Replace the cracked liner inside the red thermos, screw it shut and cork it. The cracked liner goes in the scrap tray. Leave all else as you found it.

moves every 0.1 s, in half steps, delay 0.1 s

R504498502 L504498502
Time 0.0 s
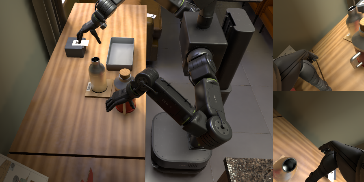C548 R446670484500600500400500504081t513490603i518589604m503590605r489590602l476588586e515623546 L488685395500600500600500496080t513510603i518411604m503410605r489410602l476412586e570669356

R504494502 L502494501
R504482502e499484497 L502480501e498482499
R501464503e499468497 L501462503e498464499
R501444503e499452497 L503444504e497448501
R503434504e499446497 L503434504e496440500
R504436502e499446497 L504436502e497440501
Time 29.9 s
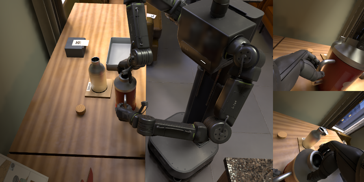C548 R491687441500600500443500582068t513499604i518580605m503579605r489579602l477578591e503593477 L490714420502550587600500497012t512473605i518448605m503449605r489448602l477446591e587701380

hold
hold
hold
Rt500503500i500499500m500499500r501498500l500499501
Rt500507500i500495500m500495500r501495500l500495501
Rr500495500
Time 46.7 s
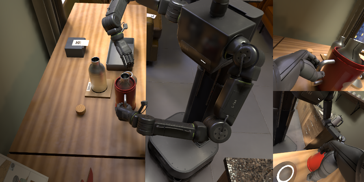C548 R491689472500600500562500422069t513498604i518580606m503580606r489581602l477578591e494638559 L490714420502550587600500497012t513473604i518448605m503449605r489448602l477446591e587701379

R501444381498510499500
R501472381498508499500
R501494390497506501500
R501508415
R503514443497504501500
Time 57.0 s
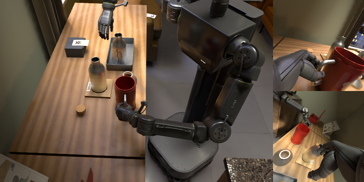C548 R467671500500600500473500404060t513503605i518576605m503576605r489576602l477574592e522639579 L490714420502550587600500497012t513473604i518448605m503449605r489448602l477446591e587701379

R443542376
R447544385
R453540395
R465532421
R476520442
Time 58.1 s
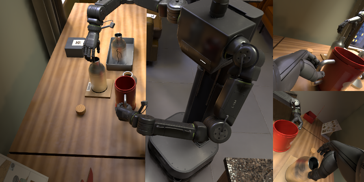C548 R453682471500600500473500404060t513503605i518576605m503576605r489576602l477574592e494643559 L490714420502550587600500497012t513473604i518448605m503449605r489448602l477446591e587701379

R500516500l500497500
R500536500i500495500m500495500r500495500l500498500
R500548500t500504500i500495500m500495500r500495500l499501499
R503548499t500504500i500495500m500495500r500495500l499502498
R503538499t500504500i500495500m500495500r500495500l499503498
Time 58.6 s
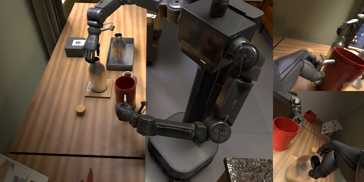C548 R453686471500600500473500404050t513508605i518570605m503570605r489570602l478568593e494644559 L490714420502550587600500497012t513473604i518448605m503449605r489448602l477446591e587701379

R503524499t500504500i500495500m500495500r500495500l499506498
Rt500504500i500495500m500495500r500495500
Rt500504500i500495500m500495500r500495500l500504500
Rt500504500i499500500m500495500r500495500
Ri499498499m500499499r500495500l500499500
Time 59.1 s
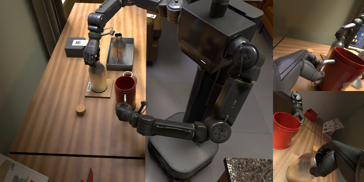C548 R453691471500600500473500404038t513512605i518563606m503563606r489562602l476575591e494645558 L490714420502550587600500497012t513473604i518448605m503449605r489448602l477446591e587701379

Rt501513498i499493499m500497499
Rt501517497i500490499l500499500
R504498500t501515497i500491499m500496499l500499500
Rt501516497i500489498m501493499r500498500
Rm501493498
R503492499i499488497l500499500
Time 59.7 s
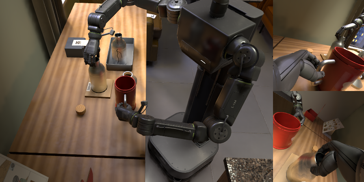C548 R453692471500600500473500404035t513515604i518563606m503563605r489557602l477573592e494645559 L490714420502550587600500497012t513473604i518448605m503449605r489448602l477446591e587701379

R503482499t501517496
R504460497l500499500
R506432497500498500500t501520495i500488497m500493498l500499500
R513404493500496500500t501523494i500487497m500492498l500499500
R521378486500494500500l500499500e489472487 Le499500502
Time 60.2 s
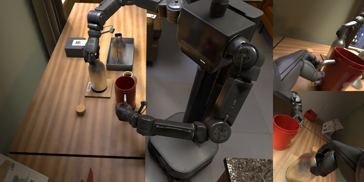C548 R453687471500600500473500404035t513515604i518562605m503562605r490556602l477572592e494644559 L490714420502550587600500497012t513473604i518448605m503449605r489448602l477446591e587701379

R532366478500492500500l500499500
R541360469500492500500t501522495l500499500
R552366461502490501500
R560370454502490501500
R571380447500488500500e469458450
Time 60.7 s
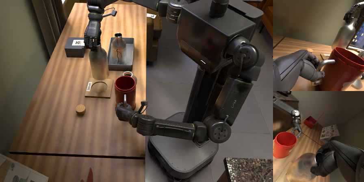C548 R458662467500600500477500403035t512515604i519562605m503562605r490556602l477570592e491639555 L490714420502550587600500497012t513473604i518448605m503449605r489448602l477446591e587701379

R581394439500488500500e473444448
R593416429500488500500e480432451
R604446421500490500500e483432446
R606478418500492500500e483446446
R601506422500492500500t503522494l500499500e481466445
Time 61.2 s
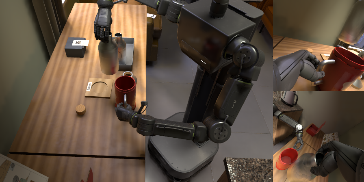C548 R474642454499600500485500401035t512515604i519562605m503563605r490556602l477570592e486628545 L490714420502550587600500497012t513473604i518448605m503449605r489448602l477446591e587701380

R585520436e482482452
R562524454e486492466
R542518472498498499500
hold
R512502495
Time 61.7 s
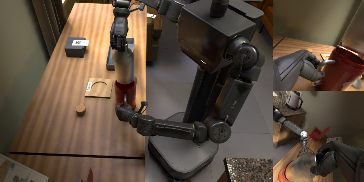C548 R490645442499600500489500401034t513516604i519563605m503563606r490556602l477569592e483623536 L490714420502550587600500497012t513473604i518448605m503449605r489448602l477446591e587701380

hold
R503498499
hold
hold
hold
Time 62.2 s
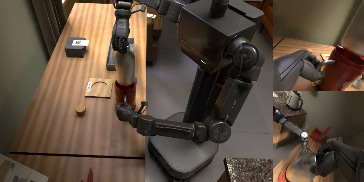C548 R491646441500600500489500401034t513516604i519563605m503563606r490556602l477569592e483623535 L490714420502550587600500497012t513473604i518448605m503449605r489448602l477446591e587701379

hold
R504498502
hold
hold
hold
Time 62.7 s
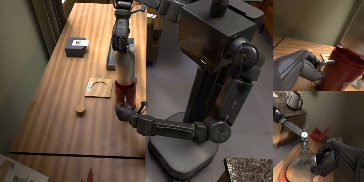C548 R491646441500600500489500401034t513516604i519563605m503563606r490556602l477569592e483623536 L490714420502550587600500497012t513473604i518448605m503449605r489448602l477446591e587701379

R502506501499500502500
R502516501498500504500
R502528501
R504534502t501521495i498486497l500499500
R504542502
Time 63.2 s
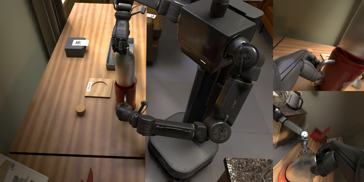C548 R491648441498600499489499401034t513516604i519563605m503563606r490556602l477569592e483624536 L490714420502550587600500497012t513473604i518448605m503449605r489448602l477446591e587701379

R504552502
R503570499
R503590499
R503608499e496542507
R504618502e498542508
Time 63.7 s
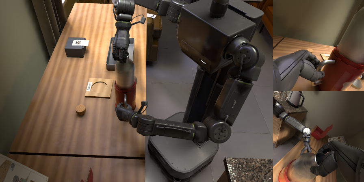C548 R491661441498600499489499401035t513515604i517563605m503562606r490556602l477568592e483630538 L490714420502550587600500497012t513473604i518448605m503449605r489448602l477446591e587701379

R504616502e498540504
R505608503
R504586500
R504564500t500521495i500486497l500499500
R504542500
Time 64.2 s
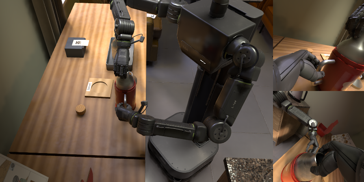C548 R491684442498600499489499401035t513515604i517563605m503562606r490556602l477568592e482638539 L490714420502550587600500497012t513473604i518448605m503449605r489448602l477446591e587701379

R504528500
hold
R502506501
hold
hold
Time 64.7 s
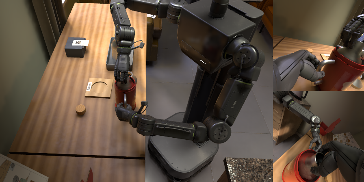C548 R491690442498600499489499401035t512515604i518563605m503563606r490556602l477567592e482641539 L490714420502550587600500497012t513473604i518448605m503449605r489448602l477446591e587701379

hold
Rt501511498i500493499m501495499
R503498499t501500500i500499500m500499500
Rt500499500i500501500m500501500r500501500l500501500
Rt500499500i500502500m500502500r500502500l500502500
Rt500499500i500503500m500503500r500503500l500503500
R502494501t500498500i500503500m500503500r500504500l500504500
R503486499t500492500i500508500m500508500r500513500l501505500
R504472502500498500500t501488500i500512500m500512500r500515501l501508498
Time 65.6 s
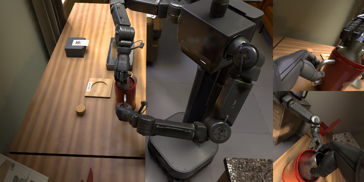C548 R491690442498600499489499401041t512512604i518566605m503566606r489559602l477570592e482641539 L490714420502550587600500497012t513473604i518448605m503449605r489448602l477446591e587701379

R504450502500486500500t501485500i500515500m500515500r500518501l500510497
R503430506500474500500t501490500r500515499
R502426522500462500500i499505500l500504499
R505438543500454500500l500501499
R505470573500440500500r500501500
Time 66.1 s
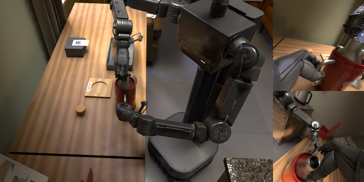C548 R491680443498600499500499400073t513496605i518582606m503582606r489581602l477582589e483637540 L490714420502550587600500497012t513473604i518448605m503449605r489448602l477446591e587701379

R506498598500428500500
R506526614501416498500l500499501
R506542618501408498500
R506558614503404499500l500499501e528518542
R506568607503402499500l500501500e517514524
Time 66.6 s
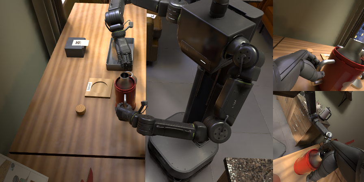C548 R491680461498600499548500412074t513496605i517582606m503582606r489582602l477582589e490640553 L490714420502550587600500497012t513473604i518448605m503449605r489448602l477446591e587701379

R507582596503402499500e505514507
R507596587503402499500
R507610573503404499500e482518477
R505618559503408499500e470506462
R505618543503420499500e465502450
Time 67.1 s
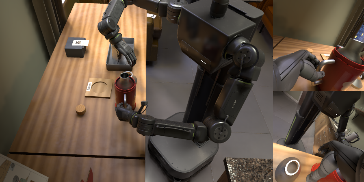C548 R492696480499600498592500461073t513496605i517582606m503582606r489582602l477581589e492643556 L490714420502550587600500497012t513473604i518448605m503449605r489448602l477446591e587701379

R504606527504436500500e461494444
R503582515504454502500e468494449
R503556508502470501500e477498461
R503530504e487500477
R504514502
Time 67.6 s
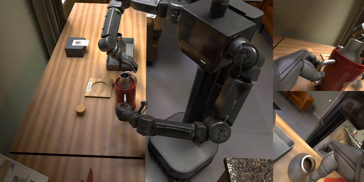C548 R492717486500600500600500504073t513496605i517582606m503582606r489582602l477581589e486643547 L490714420502550587600500497012t513473604i518448605m503449605r489448602l477446591e587701379

hold
hold
hold
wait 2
R502506501t500505500i500497500m501496500r500495500l500495502
R502518501
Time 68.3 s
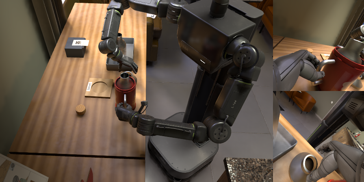C548 R492719486500600500600500507073t513496605i517582606m503582606r489582602l477581589e485643545 L490714420502550587600500497012t513473604i518448605m503449605r489448602l477446591e587701379

R502536501i500497500l500495502
R503548499t500504500i500497500m500496500r500495500l500495501
R503546499t500504500i500497500m500496500r500495500l500495500
R502538501t500504500i500497500m500496500r500495500
R502522501t500504500i500497500m500495500r500495500l500497500
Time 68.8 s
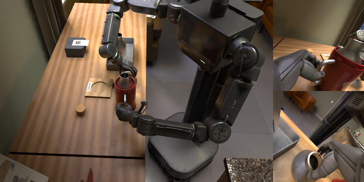C548 R492726486500600500600500507060t513503605i517577606m504576606r490574602l477571592e484646543 L490714420502550587600500497012t513473604i518448605m503449605r489448602l477446591e587701379

Rt500504500i500497500m500495500r500495500l500495500
R503502499t500504500i500497500m500495500r500495500
Rt500504500i500497500m500500499r500495500l500496500
Rt500499500i500497500r500495500l500496500
Ri500497500r500495500l500496500
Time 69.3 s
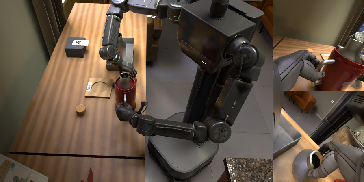C548 R492728486500600500600500507053t513507605i517573606m504572605r490567602l477565592e484647542 L490714420502550587600500497012t513473604i518448605m503449605r489448602l477446591e587701379

Rt500516499i500494500m500495500r500502500l500505500
Rt502534493i500485499m500490499
Rt504545485i500478497m500487498
Ri500477496m500486497
R503492499t504542484i499474495m500482496r500497500l500497500
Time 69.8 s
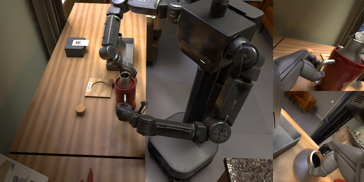C548 R492728486500600500600500507048t513512605i518573606m503572605r490568602l477569592e484647542 L490714420502550587600500497012t513473604i518448605m503449605r489448602l477446591e587701379

R503480499i499473495
R503458499
R504434497r500494499
R505404494499502502500e508464520
R509380491502504501500e511446517
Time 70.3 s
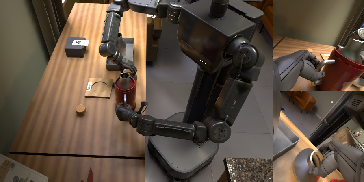C548 R492722486500600500600500507048t514512605i518573606m503572605r489565602l477566592e485645544 L490714420502550587600500497012t513473604i518448605m503449605r489448602l477446591e587701379

R515364485502504501500t502542484m501482496r501498500e507422508
R521358477500504500500e506404497
R526358466500504500500e506396485
R533360458501506498500e507396474
R540366449503506499500e506406467
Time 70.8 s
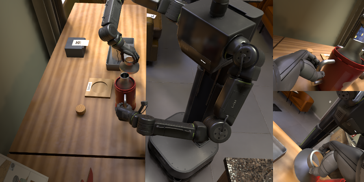C548 R495695482499600499600501504048t514512605i518573606m503572605r489564602l477566592e487631547 L490714420502550587600500497012t513473604i518448605m503449605r489448602l477446591e587701380

R548374437501506498500e502418456
R545388422500506500500e497426440
R534404407500506500500e491434421
R509430392500506500500e485444400
R481456380501506498500e479462383
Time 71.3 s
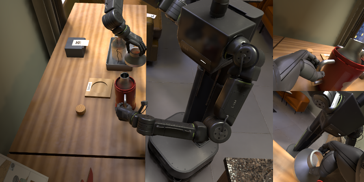C548 R502671468499600500600501500048t514512605i518573606m503572605r489564602l477566592e487614538 L490714420502550587600500497012t513473604i518448605m503449605r489448602l477446591e587701379

R455480378e477480375
R441500384498504499500e479494379
R442508404e489496395
R455512431t501542484m501482496e498494418
R470508458499502502500e502492445
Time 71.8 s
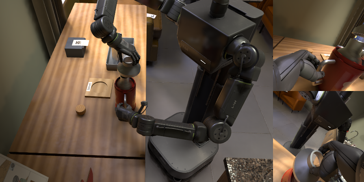C548 R493669445500600501600500497048t514512605i518573606m503572605r489564602l477566592e484608515 L490714420502550587600500497012t513473604i518448605m503449605r489448602l477446591e587701380

hold
R496502491
Rr501496499
hold
hold
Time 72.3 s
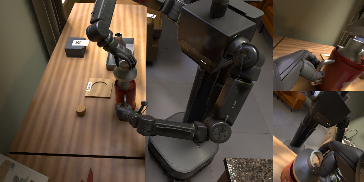C548 R490670441500600501600500496048t512512605i518572606m503572605r490565602l477566592e484607508 L490714420502550587600500497012t513473604i518448605m503449605r489448602l477446591e587701379

R500506500499496502500e500500491
R499514502499492502500e502498483
R499530502500482500500e504496471
R499542502500474500500e504498457
R500554500500466500500e503502447
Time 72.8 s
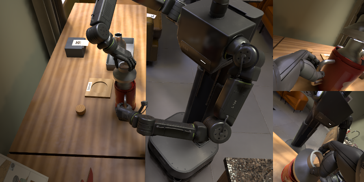C548 R490673441500600500600500502048t512512605i518572606m504572605r490565602l477566592e484607506 L490714420502550587600500497012t513473604i518448605m503449605r489448602l477446591e587701379

R502558501500464500500e503506447
R502548501500470500500e501510455
R504536502500478500500e499512468
R504522500e496514482
R504518500e493516492
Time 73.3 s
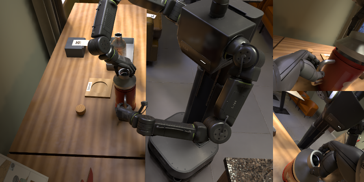C548 R490683441500600500597500523048t512512605i518572606m504572605r490565602l477566592e485608498 L490714420502550587600500497012t513473604i518448605m503449605r489448602l477446591e587701379

R503518499499498502500t504542484e490522497
R502522501
R502518501
hold
hold
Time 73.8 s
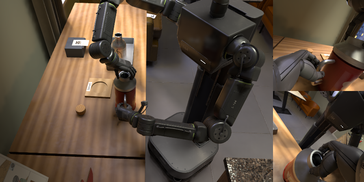C548 R490686441500600500597500524048t513512605i518572606m504572605r490564602l477566592e483611497 L490714420502550587600500497012t513473604i518448605m503449605r489448602l477446591e587701379

hold
R502504501500526500500e488522528
R502504501500556500500e478540560
R503506504500592500500e473558601
R502506505500618500500e478568626
R502506505500634500500i498473495m501482496r500498500e490566637
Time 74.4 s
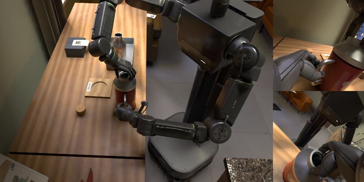C548 R490686441500600500600500501048t514511605i518572605m504572605r490564602l477566592e481615505 L490714420502550587600500497012t513473604i518448605m503449605r489448602l477446591e587701379

R502506505500642500500e504548631
R503506504500644500500
R503506504497642501500e524498596
R503506504497636501500e526488572
R503506504497628501500e522482550
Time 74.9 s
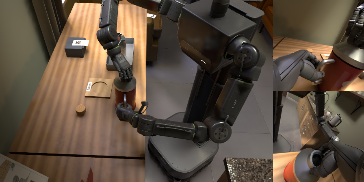C548 R490686442499600501559502419048t513511605i517572605m504572605r489564602l477566592e481622529 L491714420502550587600500497012t513473604i518448605m503449605r489448602l477446591e587701379

R505506503498622499500
R505506503498618499500
R505506503498620499500
R504506500497628501500
R504506500497636501500e478490416
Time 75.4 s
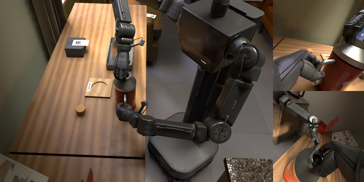C548 R491687442500600501477501403048t513511605i517572605m504572605r489564602l477566592e484618535 L490714420502550587600500497012t513473604i518448605m503449605r489448602l477446591e587701379

R504506500497642501500e481470380
R505506498499642502500e501432345
R504506497499642502500e532398321
R503504499501644503500e564382312
R503504499503644504500e590386317
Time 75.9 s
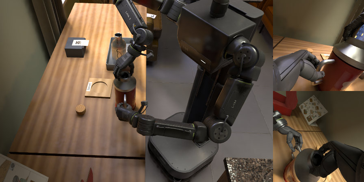C548 R491687442501600500408501462048t513511605i517572605m504572605r489564602l477566592e483609512 L490714420502550587600500497012t513473604i518448605m503449605r489448602l477446591e587701380

R500504500503644504500e591418338
R500504500501644503500e584450364
R500504500499640502500e568476391
R500504500499624502500e548494417
R500504500499598502500e534502439
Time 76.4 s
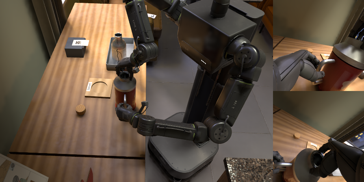C548 R491687441500600500417500556048t513511605i517572605m504572605r489564602l477566592e500593482 L491714420502550587600500497012t513473604i518448605m503449605r489448602l477446591e587701380

R502504501500562500500
hold
hold
hold
hold
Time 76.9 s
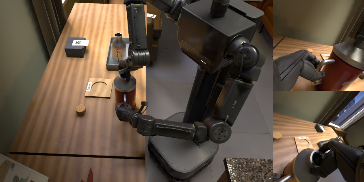C548 R491687441500600500449500586048t513511605i517572605m504572605r489564602l477566592e504593475 L490714420502550587600500497012t513473604i518448605m503449605r489448602l477446591e587701379

R502502501t502530492i499482498m500488498r500499500
R502500501t500507499i500496500m500497500
Rt500499500i500501500m500501500r500501500l500501500
R502498501500496500500t500499500i500501500m500501500r500502500l500502500
R502498501500474500500t500499500i500502500m500502500r500503500l500503500
R503498504500446500500t500498500i500502500m500502500r500503500l500503500
R502498505500410500500t500493499i500507500m500507500r500509500l500505500
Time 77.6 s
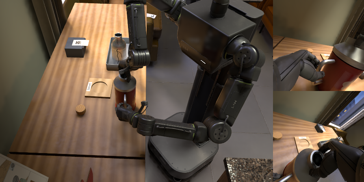C548 R491687441500600500447500585053t513508605i517575605m504574605r489566602l477568592e504592475 L490714420502550587600500497012t513473604i518448605m503449605r489448602l477446591e587701379

R503498506500384500500t500488499i500510500m500510500r500513500l500509499e488480553
R503498506500368500500t500491500i500507500m500507500e463496580
R503498504500362500500t500496500i500501500m500502500e450506600
R503500504500360500500i500497500m500497500r501501500l500503499e430532626
R503500504498360499500i500496500m500496500l500503499e414568656
